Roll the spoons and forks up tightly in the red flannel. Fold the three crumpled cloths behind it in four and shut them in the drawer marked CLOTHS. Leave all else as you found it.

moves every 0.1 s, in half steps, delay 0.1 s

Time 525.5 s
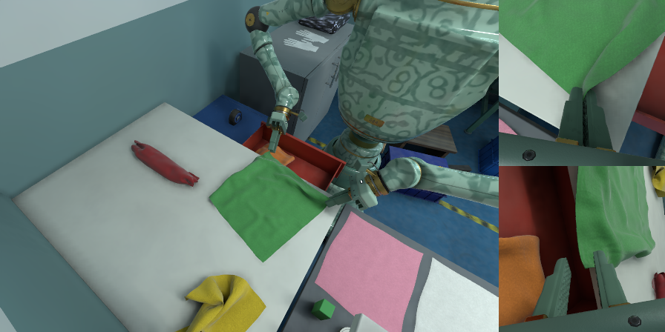C553 R527658386475551418469415457026e511584480 L566652330430571496530535589002e663585301

R501502502498502501504
R500504500498506504508
R498508497498508507500
R494508492499508508500
R491504485499506506500
R487502480499504506500
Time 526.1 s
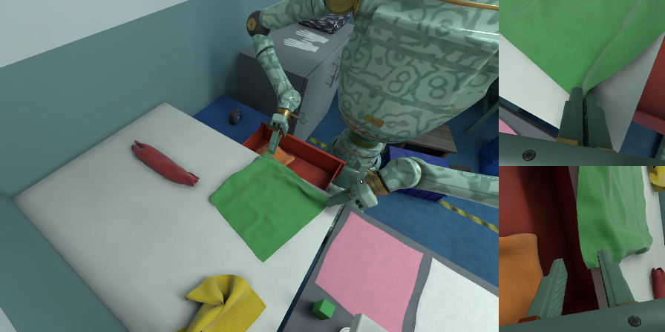C553 R527659385469549418471413459034e513588479 L566652330430571496530535589002e663585301

R487500480500504503500
R488500481500502500494
R493498488
R497496492
R499494498500500500494
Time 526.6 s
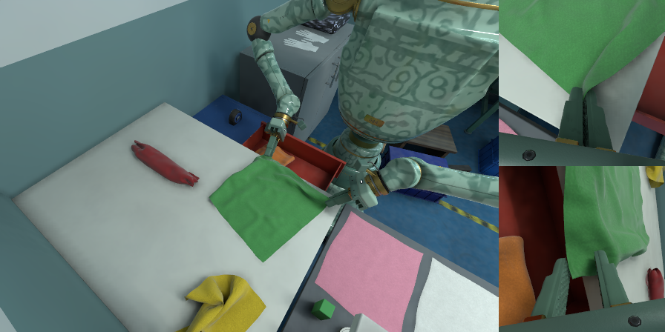C553 R524659380466548419471413460028e513590477 L566652330430571496530535589002e663585301

R499496498
R499496498500500500494
R498494497
R498492497500500500494
R499492498
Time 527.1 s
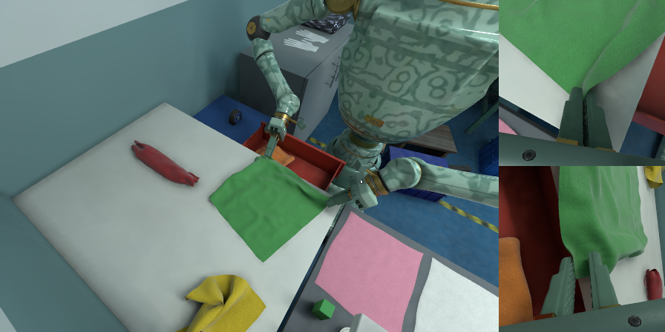C553 R523658380466548419471413460016e513590476 L566652330430571496530535589002e663585301

R499494498498500501497
R499496498
R500498500500500500497
hold
hold
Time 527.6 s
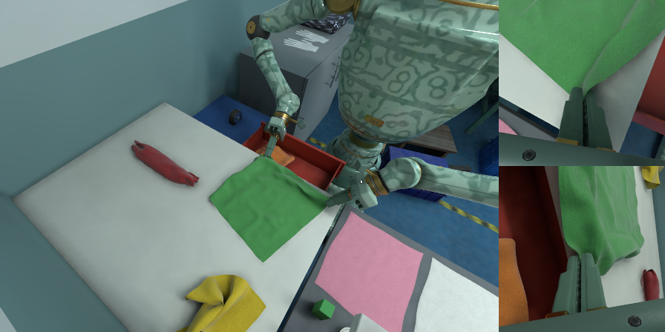C553 R523657379466547419472413461002e512590476 L566652330430571496530535589002e663585301

hold
hold
R500498500500500500504
hold
hold
R500500500
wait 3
R494488499506498495500 L498492501499500498500
R488474497511494489500 L497482500496500495500
R481462495515490481500 L496472501494500492500
